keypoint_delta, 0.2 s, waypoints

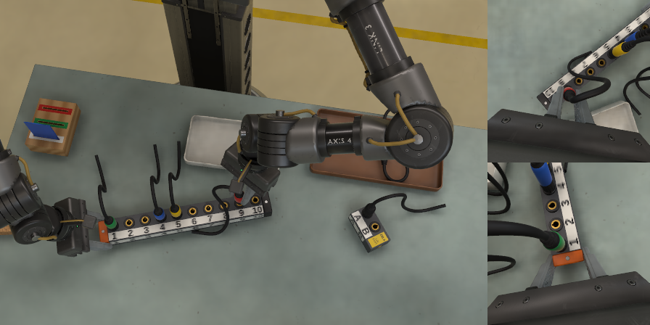R -309 1252 323, 49 87 9, 18 0 -98, 50. L -10 1186 390, -22 94 -27, -77 1 64, 20. Base. Camera 1274, 0 93 36, 100 0 0

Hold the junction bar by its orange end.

R500500500502500490498500510 L501503500515501487484501513 B500500500
